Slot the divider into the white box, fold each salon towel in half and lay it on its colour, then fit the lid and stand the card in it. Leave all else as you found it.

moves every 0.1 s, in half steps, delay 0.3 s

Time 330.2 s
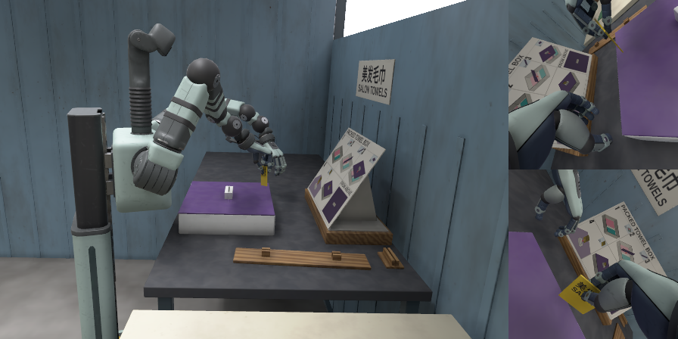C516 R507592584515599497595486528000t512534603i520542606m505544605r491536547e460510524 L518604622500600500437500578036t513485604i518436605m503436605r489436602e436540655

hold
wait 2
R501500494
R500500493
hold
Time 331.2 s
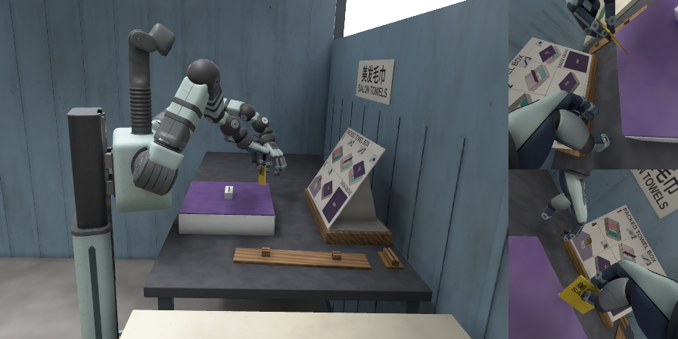C516 R506592585515599497595486529000t512534603i520542605m505544605r491536546e460510525 L518604622500600500437500578036t513485604i518436605m503436605r489436602e436540655

B490515484
B481527470
B474537459
B469545451
Ri493480488 B467549447
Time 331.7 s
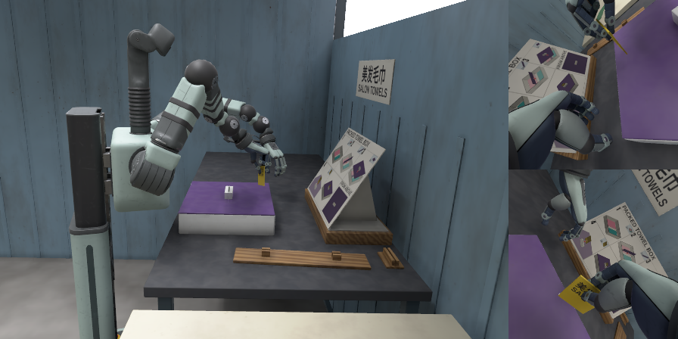C516 R503593584514599497596487524000t512534603i520542605m505544605r491536546e453510526 L516604620499600500441499581036t513485604i518436605m503436605r489436602e435540658

B467549446
B470546448
B473540455
B479531465
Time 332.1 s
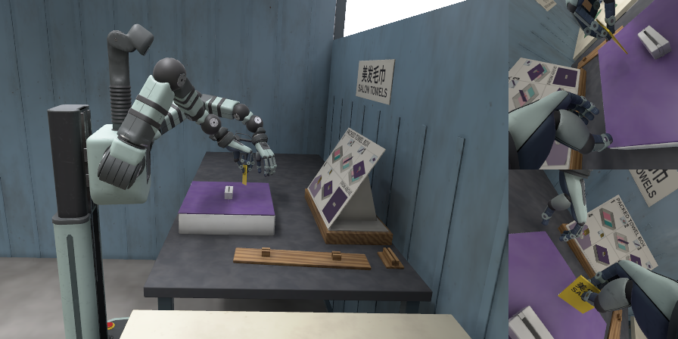C516 R489592583515599495598486511000t512534603i520542605m505544605r491536546e436510531 L507603617500600500452500588036t513485604i518436605m503436605r489436602e433540664

B486520478
B494508491
hold
hold
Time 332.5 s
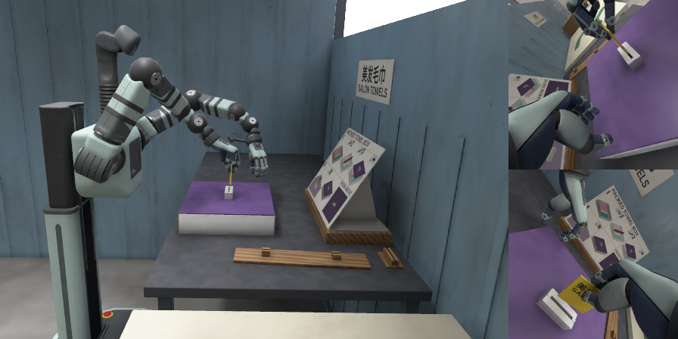C516 R477592584514599493599486499000t512534603i520542605m505544605r491536546e415511540 L499604615500600500464500593036t513485604i518436605m503436605r489436602e432540671

hold
hold
hold
hold
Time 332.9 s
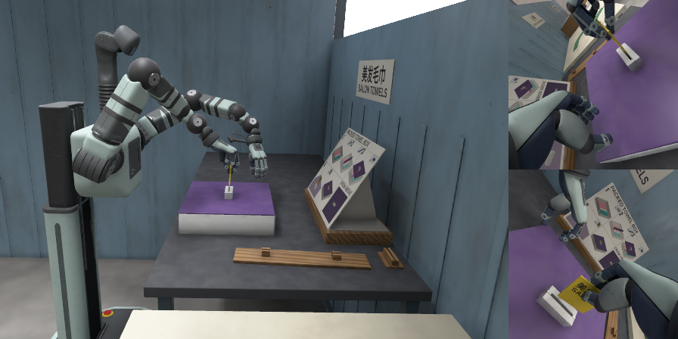C516 R478593583513599493599487498000t512534603i520542605m505544605r491536546e415511540 L500604614500600500464500593036t513485604i518436605m503436605r489436602e432540671

hold
hold
R498504497502502496500
R495508496504504495500 L497498499
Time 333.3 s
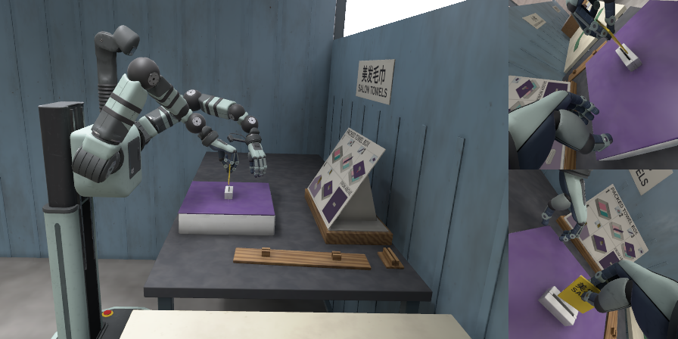C516 R477592584514599493599486499000t512534603i520542605m505544605r491536546e415510541 L499604615500600500464500593036t513485604i518436605m503436605r489436602e432540672

R494512494504506495500
R497510495503506493500
hold
R498502497
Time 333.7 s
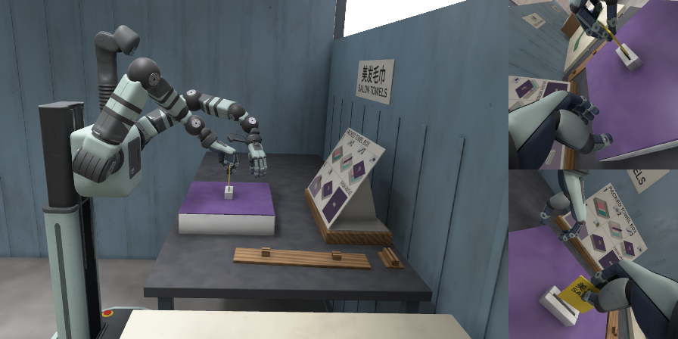C516 R477593583516599494599484496000t512534603i520542605m505544605r491536546e415511541 L500604615500600500464500593036t513485604i518436605m503436605r489436602e432540672

R498500497
hold
Rt506531482i493479488
R499502498500502500500
